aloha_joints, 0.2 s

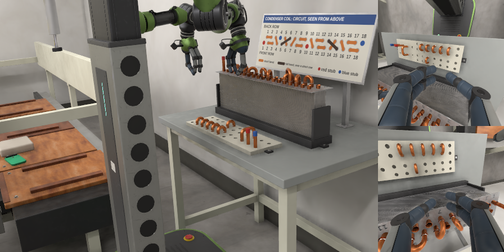R joints -45 11 85 -18 -111 -49, 405 97 237, 1 29 -96, -1 96 29, 18, tips 0 -18 145, 12 17 146, -12 17 146. L joints 10 -26 121 -16 -92 -100, 289 232 237, 0 -40 -92, -1 92 -40, 18, tips 0 18 145, 12 -17 147, -12 -17 147. Torso joints 834. Base. Camera -520 -1291 522, 43 86 -29, 88 -46 -7
[0.170, -0.459, 2.103, -0.280, -1.598, -1.751, 0.14, 0.000, 0.018, 0.145, 0.012, -0.017, 0.147, -0.012, -0.017, 0.147, -0.785, 0.190, 1.479, -0.315, -1.929, -0.864, 0.14, 0.000, -0.018, 0.145, 0.012, 0.017, 0.146, -0.012, 0.017, 0.146, 0.834, 0.000, 0.000, 0.000]

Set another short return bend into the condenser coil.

[0.100, -0.476, 1.910, -0.232, -1.412, -1.627, 0.14, 0.000, 0.018, 0.145, 0.012, -0.017, 0.147, -0.012, -0.017, 0.147, -0.763, 0.063, 1.454, -0.252, -1.757, -0.833, 0.14, 0.000, -0.018, 0.145, 0.012, 0.016, 0.146, -0.012, 0.017, 0.146, 0.834, 0.000, 0.000, 0.000]
